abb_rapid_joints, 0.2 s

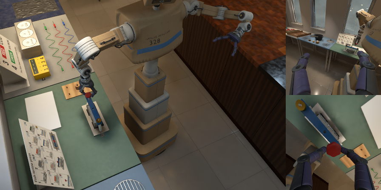R joints -44 130 -77 135 33 -11 -125, 22 -523 219, -2 -2 -100, -78 -62 3, 35, tips 0 -25 146, 0 26 146. L joints 15 63 8 96 -79 51 137, 348 301 449, 17 -97 -14, -96 -20 19, 126, tips 0 75 146, 0 -74 147. Torso joints 723. Base. Camera 1051 -881 1528, -49 38 -78, 59 81 3
T_ROB_R: MoveAbsJ [-44.0,129.7,-77.3,135.0,33.1,-10.5,-124.8], vmax, fine, tool0;
T_ROB_R: g_MoveTo 35.1;
T_ROB_R: Set_thumb [0.0,-25.4,145.8];
T_ROB_R: Set_index [0.0,26.3,146.2];
T_ROB_L: MoveAbsJ [15.2,63.0,8.3,95.8,-78.5,51.2,136.8], vmax, fine, tool0;
T_ROB_L: g_MoveTo 126.1;
T_ROB_L: Set_thumb [0.0,74.6,146.0];
T_ROB_L: Set_index [0.0,-74.1,146.5];
Set_torso [722.8];
Set_base [0.0,0.0,0.0];

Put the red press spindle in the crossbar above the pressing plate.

T_ROB_R: MoveAbsJ [-44.9,131.1,-69.7,133.4,27.9,-11.4,-138.7], vmax, fine, tool0;
T_ROB_R: g_MoveTo 20.1;
T_ROB_R: Set_thumb [0.0,-8.8,140.6];
T_ROB_R: Set_index [0.0,1.7,138.1];
T_ROB_L: MoveAbsJ [15.1,63.0,8.2,95.8,-78.5,51.2,136.7], vmax, fine, tool0;
Set_base [0.2,0.0,0.0];
